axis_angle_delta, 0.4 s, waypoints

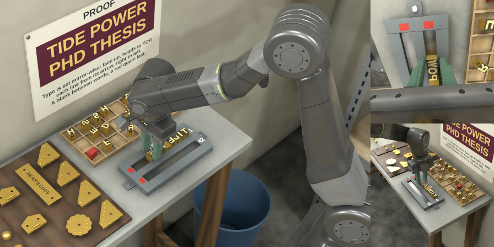R 536 84 43, -1 0 -100, 99 -16 -1, 27. Camera -40 883 1149, 37 -60 -71, -80 -59 8

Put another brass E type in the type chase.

position: 1.9 -4.2 1.6; rotation: -0.04 -0.07 -1.00 5.3
